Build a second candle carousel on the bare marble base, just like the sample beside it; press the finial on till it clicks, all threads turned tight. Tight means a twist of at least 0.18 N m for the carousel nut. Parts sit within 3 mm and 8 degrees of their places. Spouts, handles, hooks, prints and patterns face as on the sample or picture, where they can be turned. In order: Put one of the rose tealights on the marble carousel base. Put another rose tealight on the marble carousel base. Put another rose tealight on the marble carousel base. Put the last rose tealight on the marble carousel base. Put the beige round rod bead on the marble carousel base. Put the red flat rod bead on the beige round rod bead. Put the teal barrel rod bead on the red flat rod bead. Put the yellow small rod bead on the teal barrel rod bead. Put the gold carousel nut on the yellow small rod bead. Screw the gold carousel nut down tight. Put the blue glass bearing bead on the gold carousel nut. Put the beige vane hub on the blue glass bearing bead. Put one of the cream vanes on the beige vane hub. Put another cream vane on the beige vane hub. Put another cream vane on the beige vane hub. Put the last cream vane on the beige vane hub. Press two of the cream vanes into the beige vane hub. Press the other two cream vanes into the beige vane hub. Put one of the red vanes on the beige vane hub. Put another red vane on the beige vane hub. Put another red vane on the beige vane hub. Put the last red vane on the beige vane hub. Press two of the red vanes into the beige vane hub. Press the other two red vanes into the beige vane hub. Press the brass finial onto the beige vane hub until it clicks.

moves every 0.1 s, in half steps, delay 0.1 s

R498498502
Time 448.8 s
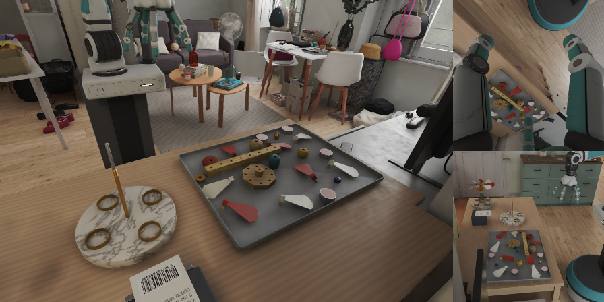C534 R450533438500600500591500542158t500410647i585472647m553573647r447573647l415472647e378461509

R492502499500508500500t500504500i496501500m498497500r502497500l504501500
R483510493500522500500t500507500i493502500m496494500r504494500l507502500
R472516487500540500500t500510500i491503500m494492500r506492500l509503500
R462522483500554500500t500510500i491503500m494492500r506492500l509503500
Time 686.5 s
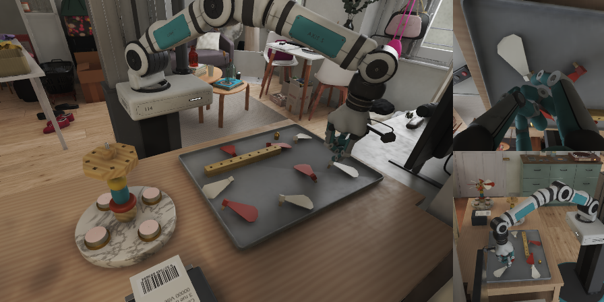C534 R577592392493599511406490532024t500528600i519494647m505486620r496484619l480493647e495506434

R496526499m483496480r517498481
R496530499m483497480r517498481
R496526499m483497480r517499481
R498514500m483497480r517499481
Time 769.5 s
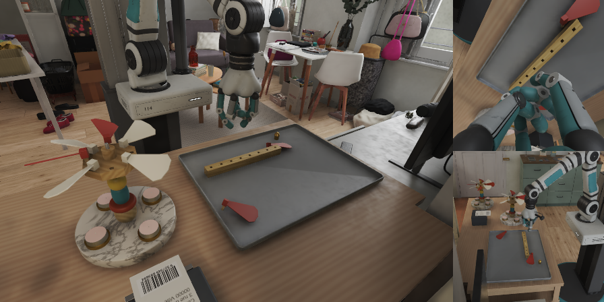C534 R510575397500600498524498403026t500529598i517494647m505485615r496483613l482494646e444463459

R561552561503552496500
R553554556503550496500
R536552539502540498500
R517544521502528498500
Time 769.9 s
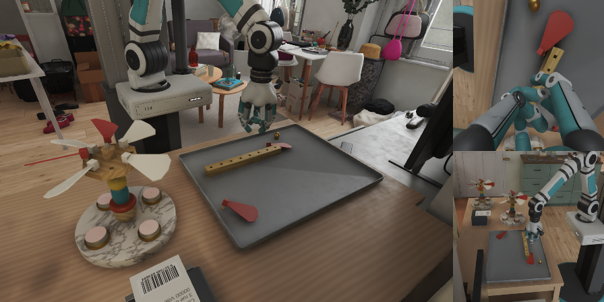C534 R524586411500600499485499401026t500529598i517494647m505485615r496483613l482494646e453466457

R505524507502516498500
hold
hold
hold
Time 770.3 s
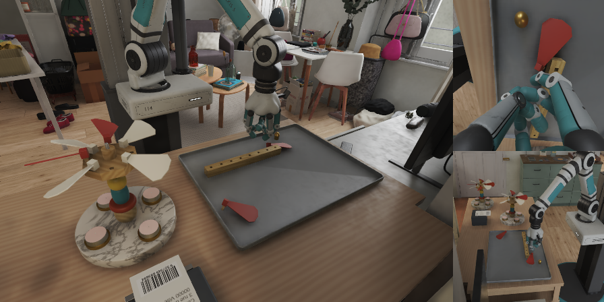C534 R527593413500600500471500404026t500529598i517494647m505485615r496483613l482494646e458468455

hold
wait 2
R496498499
hold
hold
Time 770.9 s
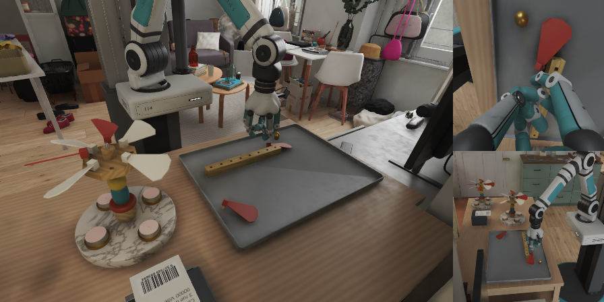C534 R527593413500600500471500404026t500529598i517494647m505485615r496483613l482494646e457468455

hold
R496510499
R496522499
R496526499
R498522502
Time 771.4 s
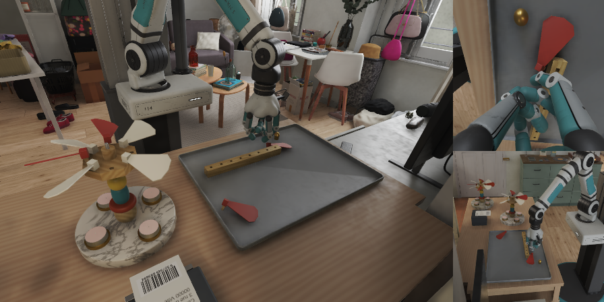C534 R526595413500600500471500404026t500529598i517494647m505485615r496483613l482494646e459468454

R502512502
R506504503
R511500504
R515498505
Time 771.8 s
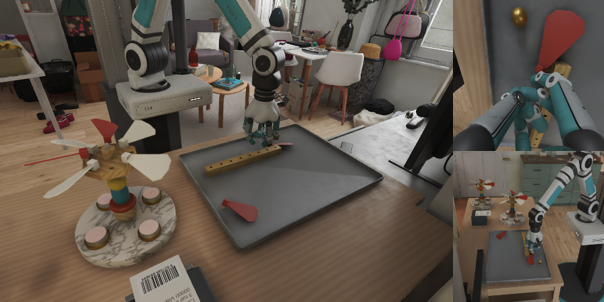C534 R527599413500600500472500404026t500529598i517494647m505485615r496483613l482494646e461470453

R515496505
R515496505
R515498505
R517498505
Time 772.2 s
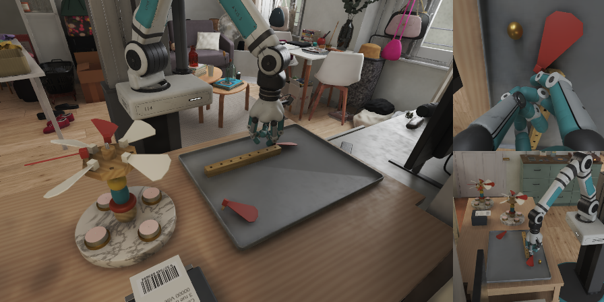C534 R532599414500600500472500404026t500529598i517494647m505485615r496483613l482494646e464471453

R518498503
R516498503
R516498503
R514498502
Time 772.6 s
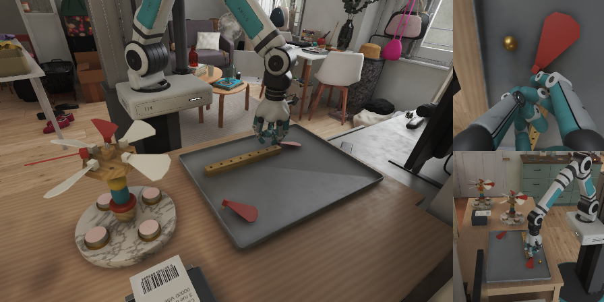C534 R536599415500600500471500404026t500529598i517494647m505485615r496483613l482494646e466472453

R508498501
hold
hold
hold
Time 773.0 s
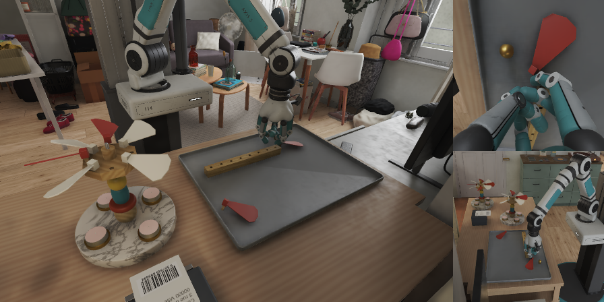C534 R538599415500600500472500404026t500529598i517494647m505485615r496483613l482494646e467472452

R494488501
R490478500500502500500
R492470501498512502500
R498466502497528504500
